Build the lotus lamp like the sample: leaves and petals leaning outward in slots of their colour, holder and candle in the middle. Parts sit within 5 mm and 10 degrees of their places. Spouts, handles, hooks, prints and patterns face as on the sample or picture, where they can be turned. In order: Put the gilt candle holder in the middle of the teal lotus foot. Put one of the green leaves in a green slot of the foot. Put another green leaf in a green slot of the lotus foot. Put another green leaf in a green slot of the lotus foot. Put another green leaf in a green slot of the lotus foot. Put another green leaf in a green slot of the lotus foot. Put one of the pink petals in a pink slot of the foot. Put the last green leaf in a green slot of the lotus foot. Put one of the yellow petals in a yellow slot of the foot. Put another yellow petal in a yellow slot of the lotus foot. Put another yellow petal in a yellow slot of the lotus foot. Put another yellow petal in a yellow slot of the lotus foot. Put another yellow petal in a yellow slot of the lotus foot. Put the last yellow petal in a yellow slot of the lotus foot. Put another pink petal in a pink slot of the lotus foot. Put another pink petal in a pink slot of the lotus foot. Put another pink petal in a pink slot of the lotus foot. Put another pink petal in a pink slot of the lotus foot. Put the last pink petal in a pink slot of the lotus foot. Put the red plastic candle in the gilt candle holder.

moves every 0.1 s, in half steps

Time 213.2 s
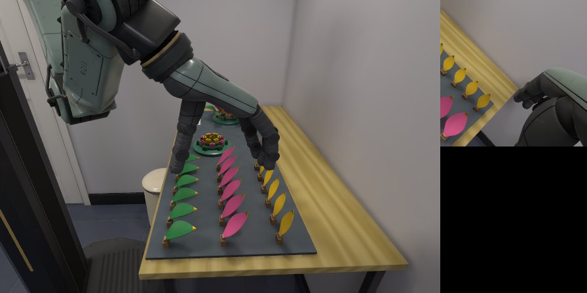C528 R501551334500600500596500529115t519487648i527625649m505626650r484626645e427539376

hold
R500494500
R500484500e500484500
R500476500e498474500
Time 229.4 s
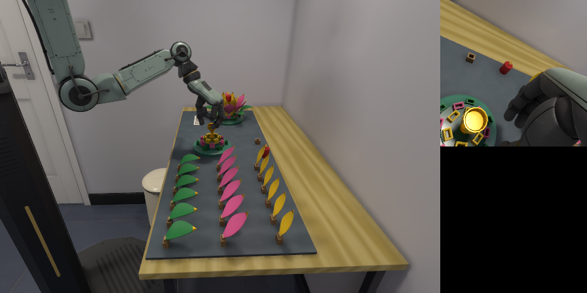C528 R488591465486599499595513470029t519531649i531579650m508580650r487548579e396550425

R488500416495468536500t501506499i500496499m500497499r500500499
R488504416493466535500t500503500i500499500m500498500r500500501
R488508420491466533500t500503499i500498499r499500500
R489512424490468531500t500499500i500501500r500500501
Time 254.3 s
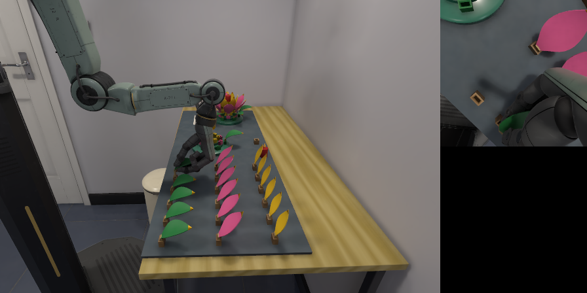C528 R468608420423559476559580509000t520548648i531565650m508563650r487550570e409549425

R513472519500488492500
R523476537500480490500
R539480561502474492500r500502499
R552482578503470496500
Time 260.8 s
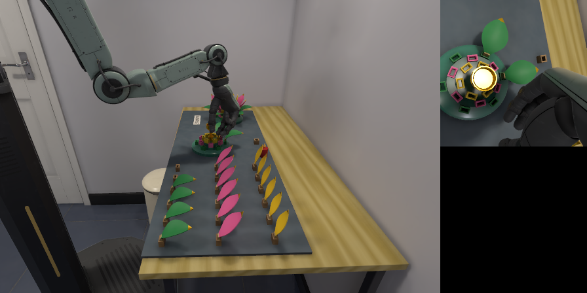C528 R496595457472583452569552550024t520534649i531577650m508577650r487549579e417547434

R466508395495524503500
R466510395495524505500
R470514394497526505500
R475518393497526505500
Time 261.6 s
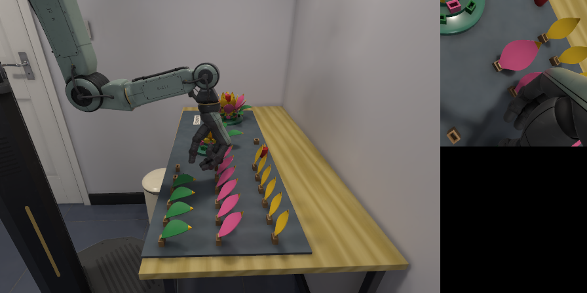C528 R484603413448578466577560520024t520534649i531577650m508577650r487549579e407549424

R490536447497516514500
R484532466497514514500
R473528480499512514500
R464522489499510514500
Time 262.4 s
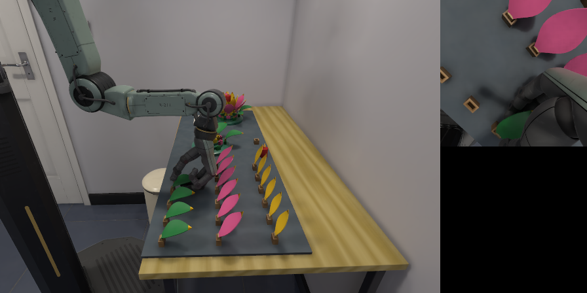C528 R470613404425562476562578508024t520534649i531577650m508577650r487549579e410549423

R492502500500500508500
hold
hold
Rt500501500i500499500m500499500
Rt500504500i500496500m500495500
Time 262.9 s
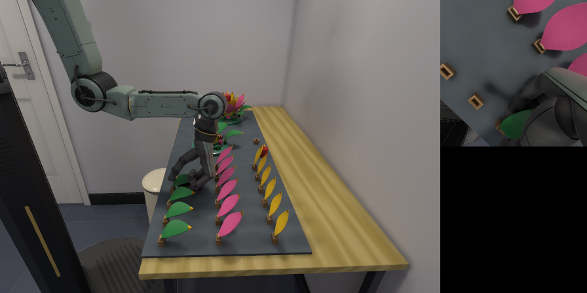C528 R468613404423559476559580509023t520535649i531577650m508577650r487549579e411549422

Rt500505500i500495500m500494500
Rt500505500i500494500m500494500
Rt500505500i500494500m500494500
Rt500505500i500494500m500494500
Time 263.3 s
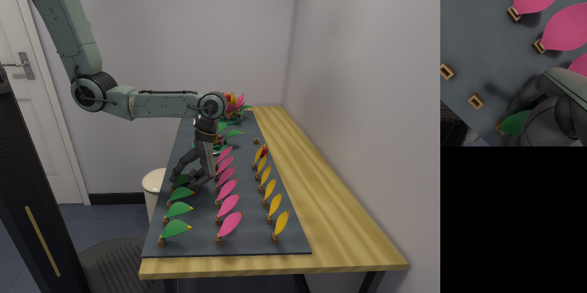C528 R468614404423559476559580509009t520541649i531569650m508569650r487549579e411549422

Rt500505500i500494500m500494500
Rt500505500i500494500m500494500
Rt500505500i500495500
R500496500t500505500m500497499
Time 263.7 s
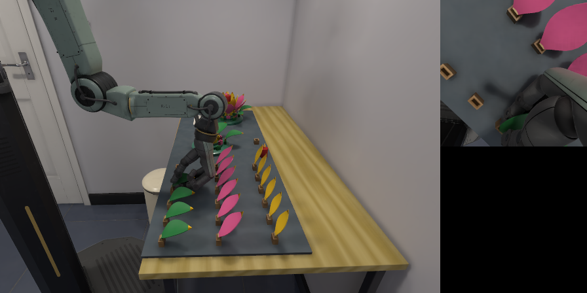C528 R468613404423559476559580509000t520546649i531564651m508563651r487549579e411549422

R500490500t500503499i499497499
R500486500t500506497i499496498m499495497r500500498
R500484500t500508497i499495498r500500496
R500488500t501509497m499495498
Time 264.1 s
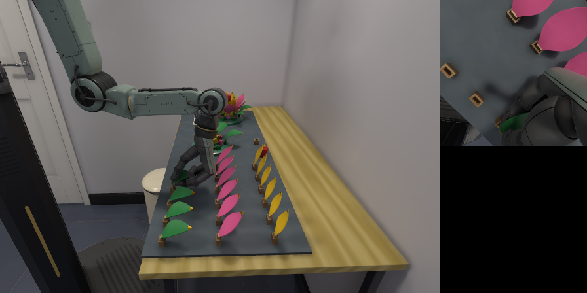C528 R469610404423559476559580509000t520546649i531563650m508562650r487549577e411549422

Rr500500497
Rr500500497
Rr500500497
Rr500500497
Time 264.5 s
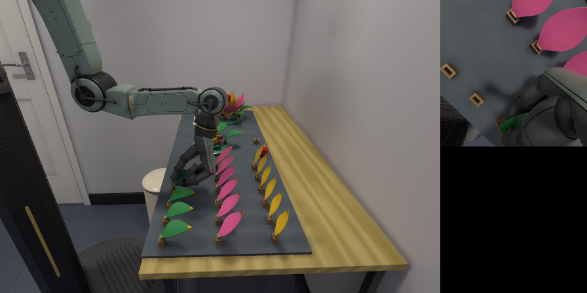C528 R469610404423559476559580509000t520546649i531563650m508562650r487549573e411549422

R500490500r500501497
R500476502500498498500
R500468508501492496500r500501497
R500470520499484494500
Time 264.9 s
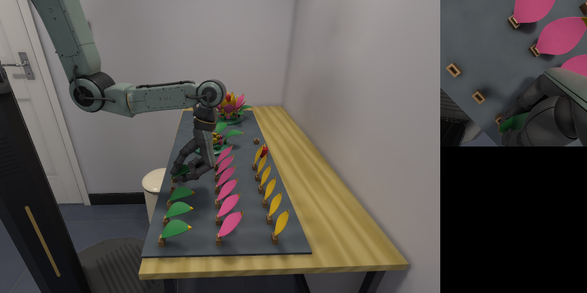C528 R469605405426561473560579511000t520546649i531563650m508562650r487550569e410549423

R500476539500472492500
R500480559501460494500r500502499
R499484573500452498500
R498488579500450500500
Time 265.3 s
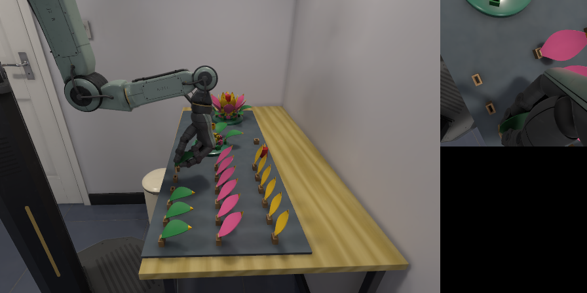C528 R470601418440564451557577530000t520546649i531563650m508562650r487552568e405550425

R498490581502450500500
R498492581502450500500
R498492581502450502500
R498490581502450502500
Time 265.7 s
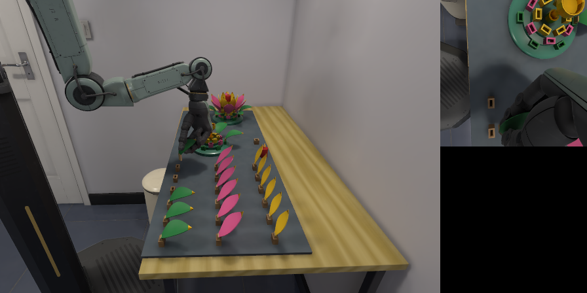C528 R470599435463563432541577550000t520546649i531563650m508562650r487552568e403550427

R498490581502450502500
R498492581502450502500
R498490579500450502500
R498490579499450504500
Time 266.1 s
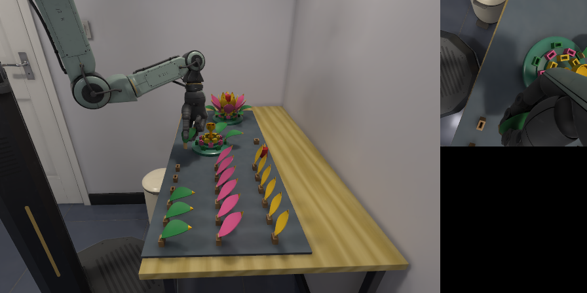C528 R471597452491562422518578560000t520546649i531563650m508562650r487552568e404550430

R498490579499452504500
R500492580500452502500
R502494580500452502500
R506496579497452504500
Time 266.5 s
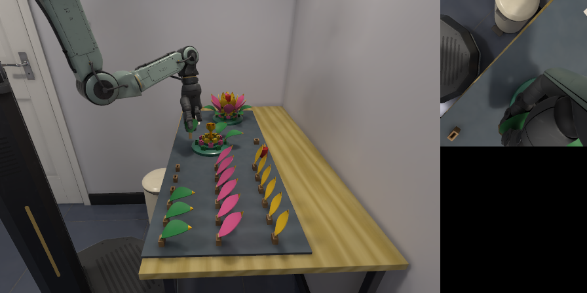C528 R472595470519561423493579561000t520546649i531563650m508562650r487552568e407549436

R510498580498452502500
R512500580498454502500
R513506576498454502500
R516512573500456502500
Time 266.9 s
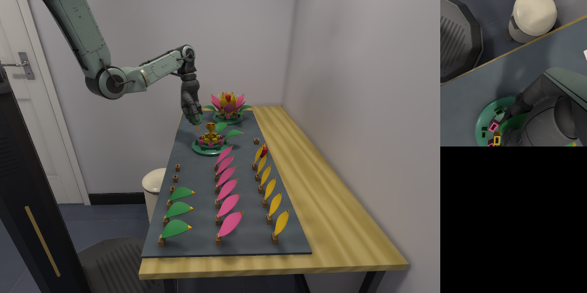C528 R476596487545559433472580552000t520546649i531563650m508562650r487552568e411547444

R516520562500462502500
R512528549500470500500
R508532530500480500500i498495498m500496498
R503532515500488500500
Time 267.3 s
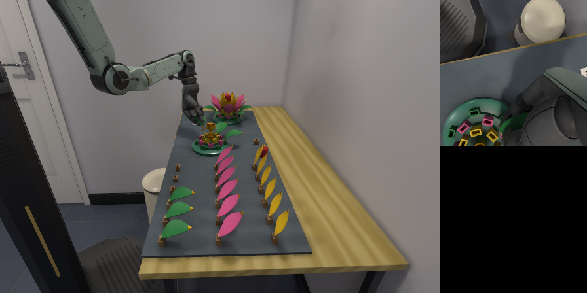C528 R479602497557558442462581545000t520546649i531562650m508562650r487552568e413546449

R501522504
hold
R500502500
hold
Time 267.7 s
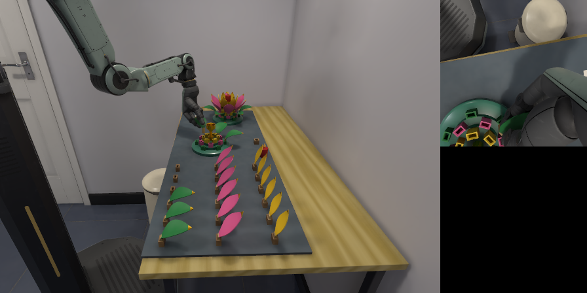C528 R479604498558559443461581544000t520546649i530562650m508562650r487552568e412546450

hold
R500500498504500499500
R500502498506502499500
R500504498508502500500
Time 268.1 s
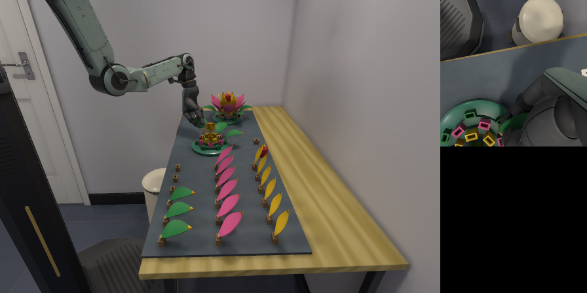C528 R479604498558560445462580547000t520546649i530562650m508562650r487552568e412546448

R500508498506500499500
R500512498504500499500
R500514500
R500514500
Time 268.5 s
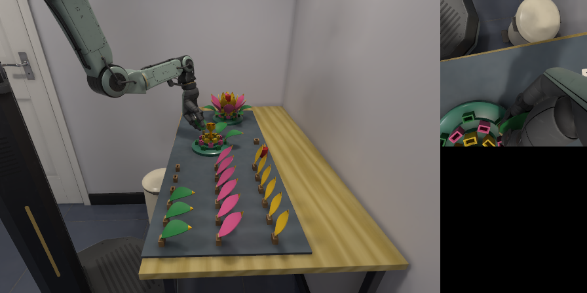C528 R479607497558562446463578550000t520546649i530562650m508562650r487552568e411546447

R500516502
R500514500
R500510500
R500506500
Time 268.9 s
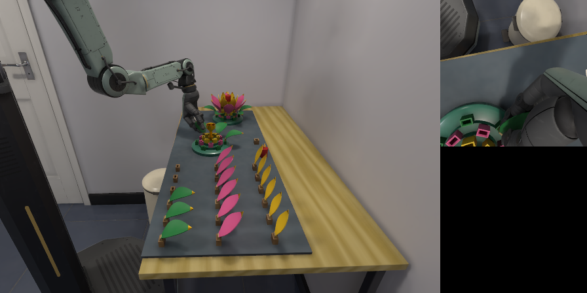C528 R479610497558561446463578550000t520546649i530562650m508562650r487552568e411546447

hold
hold
R500500502t500506498i499497499m500497499
Rt500502500i500499500m500499500
